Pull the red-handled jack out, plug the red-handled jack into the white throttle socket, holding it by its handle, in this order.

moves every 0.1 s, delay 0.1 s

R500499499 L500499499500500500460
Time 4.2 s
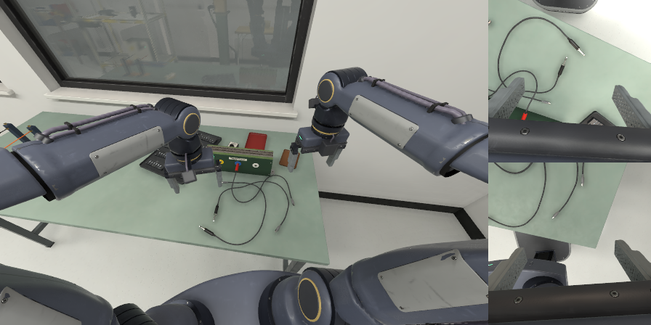C547 R551599333500600500598500518110e576536259 L470609323500600500402500482110e431535257

L500500501501498500460
L501502503503494499460
L504505509506488499500
L506508515509481498460
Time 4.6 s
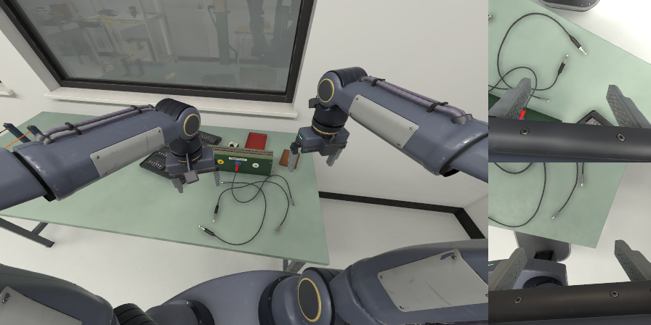C547 R551599333500600500598500518110e576536259 L471610325501600504404502474080e431535257

L508513521511474496466
L509516525513470493500
L510517526514469492500
L510519527515468490500
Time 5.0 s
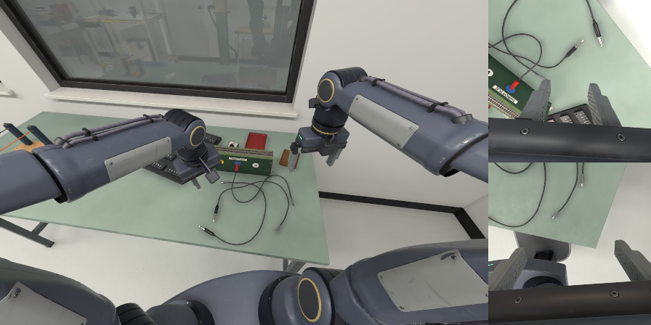C547 R551599333500600500598500518110e576536259 L474615333503598519418513444046e433535258

L510520527515468488500
L510520527514469487500
L511521526514470485500
L511522526514471484500
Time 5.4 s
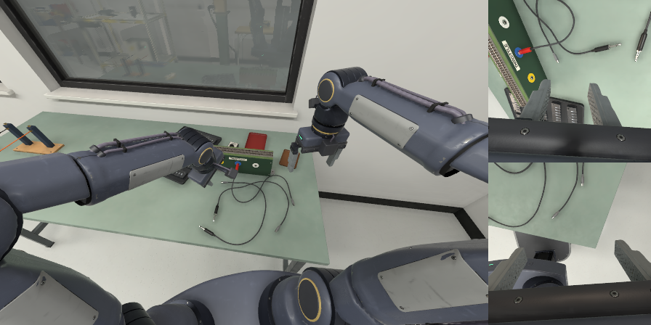C547 R551599333500600500598500518110e576536259 L479625346506591542459540418046e440535262

L511523526513471482500
L511523526513472480500
L510523525513474479500
L510523524513475478500
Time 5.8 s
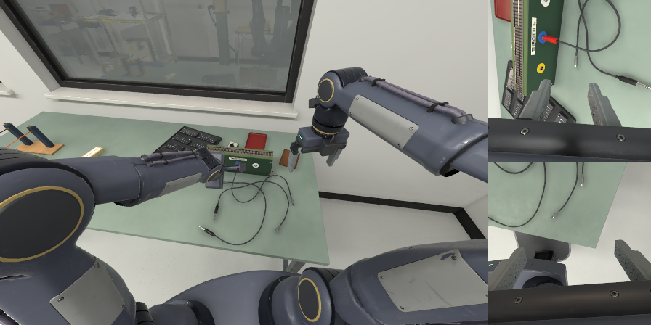C547 R551599333500600500598500518110e576536259 L483635357509580560505560420046e457536267

L510522525513475476500
L509521526513476475500e559525518
L507521526513478473500e537526527
L505521527513478472500e518526535
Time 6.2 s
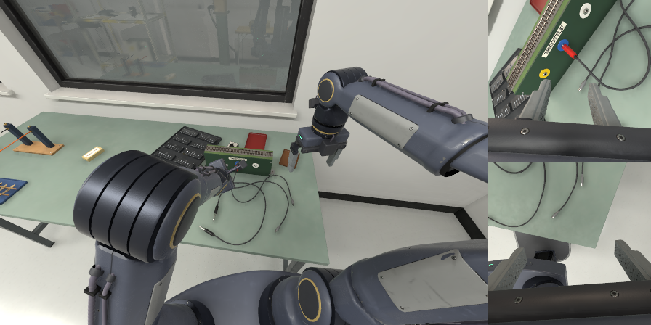C547 R551599333500600500598500518110e576536259 L487643366512567573545562436046e476543271

L506521525512480472500e501525540
R499499498 L506520524511482471500e484525546
L505520523511483470500e470527551
L505518523511485468500e461532554
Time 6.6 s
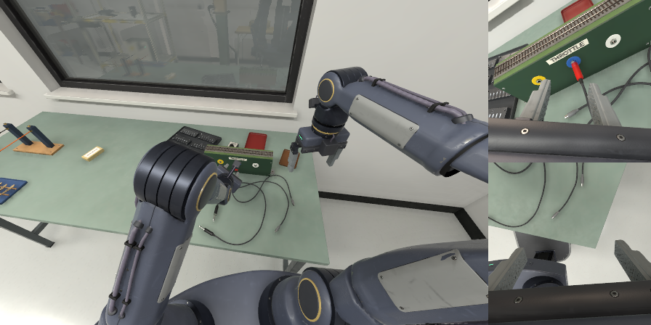C547 R551599333500600500598500518110e576536259 L490653378513547587585540466046e475555292

L504516521511487469500e457536551
L503513519510490471500e458539544
L502509514508493477500e466534532
L501505509506496484500e475525520
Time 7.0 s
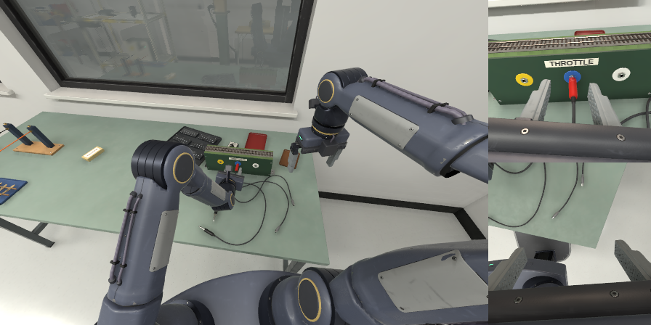C547 R551599333500600500598500518110e576536259 L492658385514531594598510483046e463566306

L501501504503498492500e487514510
hold
hold
hold
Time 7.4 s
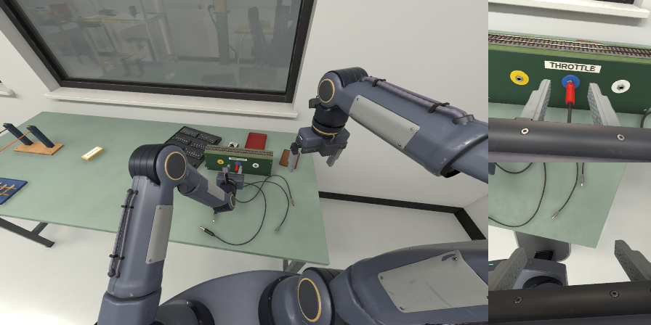C547 R551599333500600500598500518110e576536259 L492659387514526596599500486046e457573312

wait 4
L500502501501500500482
L501506504e492511507
L502513510e488519511
L503518515e487526514
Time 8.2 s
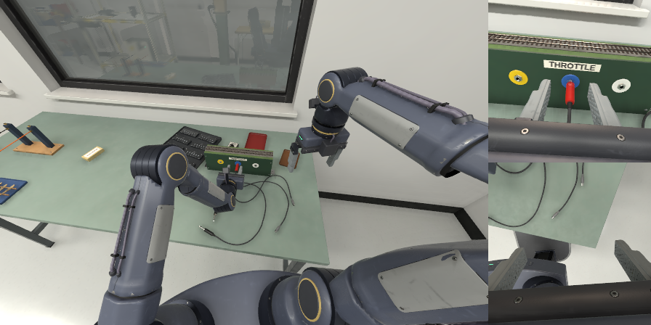C547 R551599333500600500598500518110e576536259 L493661389514526596599500486046e454577314

L504519520500501500500e490527513
L504516521e494525511
L503510517
L502505511
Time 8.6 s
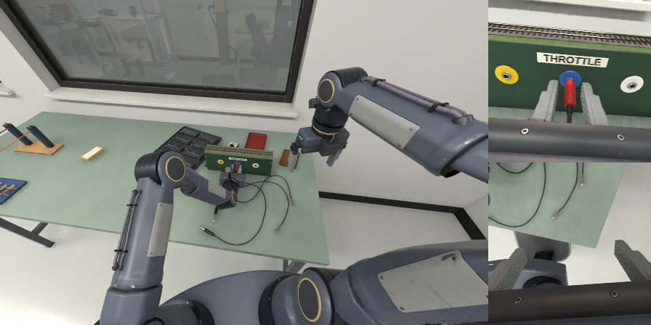C547 R551599333500600500598500518110e576536259 L494669397514526596599500485028e452587318

hold
L500500501
hold
L500499499500500500472
hold
